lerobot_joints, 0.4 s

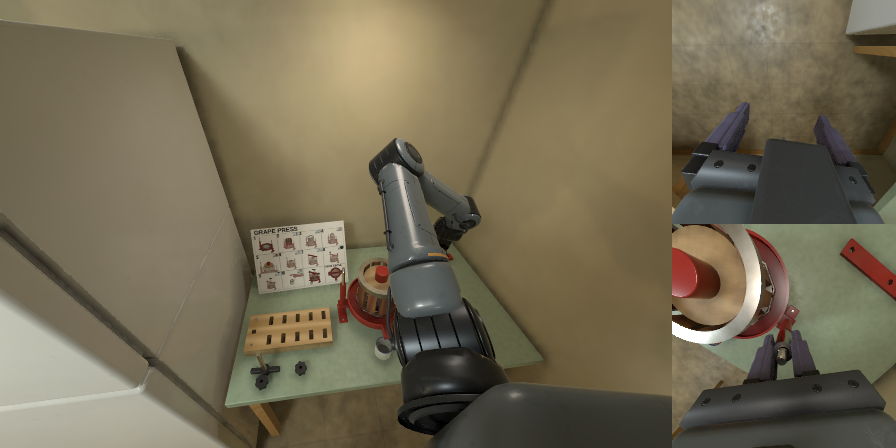R joints -25 114 -119 102 62 8 -54, -101 -680 987, 17 -10 -98, -56 -83 -1, 23. L joints -11 -3 -8 118 -16 -108 23, 350 160 851, 0 0 -100, 0 -100 0, 94. Torso joints 556. Base. Head -85 37. Camera 167 -86 1624, 6 -80 -60, -100 -8 0
{"right_j1.pos": -24.5, "right_j2.pos": 113.8, "right_j3.pos": -118.8, "right_j4.pos": 102.1, "right_j5.pos": 62.2, "right_j6.pos": 8.4, "right_j7.pos": -54.1, "right_grip.pos": 25, "left_j1.pos": -11.3, "left_j2.pos": -3.5, "left_j3.pos": -8.4, "left_j4.pos": 118.1, "left_j5.pos": -16.4, "left_j6.pos": -108.1, "left_j7.pos": 23.2, "left_grip.pos": 100, "t1.pos": 556.0, "forward.pos": 0.0, "left.pos": 0.0, "turn_left.pos": 0.0, "pan.pos": -85.4, "tilt.pos": 37.0}

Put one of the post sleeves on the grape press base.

{"right_j1.pos": -24.2, "right_j2.pos": 112.5, "right_j3.pos": -117.9, "right_j4.pos": 101.4, "right_j5.pos": 60.9, "right_j6.pos": 7.4, "right_j7.pos": -54.2, "right_grip.pos": 0, "left_j1.pos": -11.3, "left_j2.pos": -3.5, "left_j3.pos": -8.4, "left_j4.pos": 118.1, "left_j5.pos": -16.4, "left_j6.pos": -108.1, "left_j7.pos": 23.2, "left_grip.pos": 100, "t1.pos": 556.0, "forward.pos": 0.0, "left.pos": 0.0, "turn_left.pos": 0.0, "pan.pos": -85.3, "tilt.pos": 37.1}
